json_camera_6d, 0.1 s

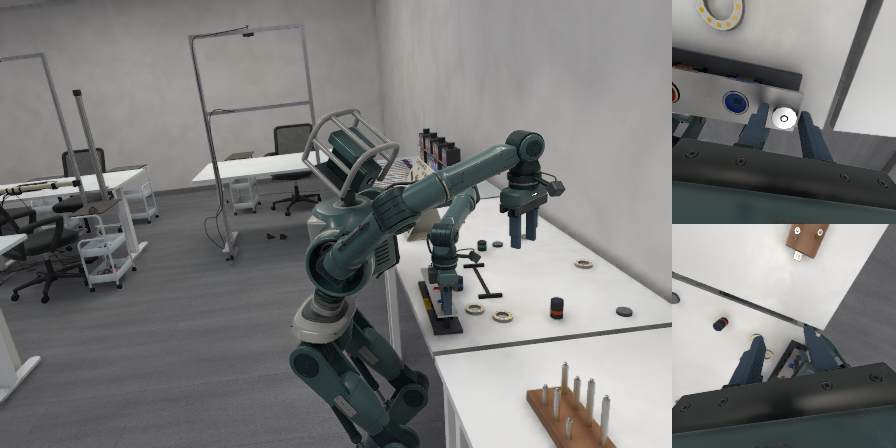R 417 33 1073, 12 94 33, -78 29 -55, 49. L 303 225 1322, 11 94 32, -5 33 -94, 38. Base. Camera 747, -11 -94 -32
{"right": {"position": [0.417, 0.033, 1.073], "rotation": [0.613, 0.190, -0.767, -0.782, 0.288, -0.553], "gripper": 0.049}, "left": {"position": [0.303, 0.225, 1.322], "rotation": [0.993, -0.085, -0.080, -0.048, 0.325, -0.944], "gripper": 0.038}, "base": [0.000, 0.000, 0.000]}

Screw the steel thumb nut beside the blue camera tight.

{"right": {"position": [0.417, 0.033, 1.073], "rotation": [0.613, 0.190, -0.767, -0.782, 0.288, -0.553], "gripper": 0.049}, "left": {"position": [0.303, 0.225, 1.322], "rotation": [0.918, -0.212, 0.336, 0.385, 0.266, -0.884], "gripper": 0.038}, "base": [0.000, 0.000, 0.000]}
